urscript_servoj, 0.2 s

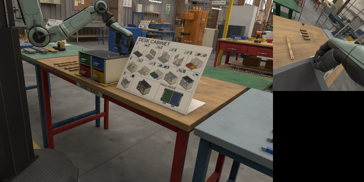R joints -38 3 119 -15 -85 20, 500 278 1032, 5 1 -100, 97 24 5, 19, tips 19 35 149, 31 73 151, 8 74 150, -14 51 67. Torso joints 793. Base. Camera 885 -851 1233, -24 91 -34, 96 28 6
servoj([-0.6551, 0.0611, 2.0766, -0.2578, -1.4864, 0.3471])
rq_move(213)
set_thumb([0.019, 0.035, 0.149])
set_index([0.031, 0.073, 0.151])
set_middle([0.008, 0.074, 0.150])
set_ring([-0.014, 0.051, 0.067])
set_torso([0.793])
set_base([0.000, 0.000, 0.0000])

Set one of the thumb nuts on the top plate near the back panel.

servoj([-0.6616, 0.0583, 2.0772, -0.2720, -1.4825, 0.3582])
rq_move(212)
set_thumb([0.018, 0.036, 0.149])
set_index([0.031, 0.074, 0.151])
set_middle([0.009, 0.075, 0.150])
set_base([0.000, 0.000, 0.0001])
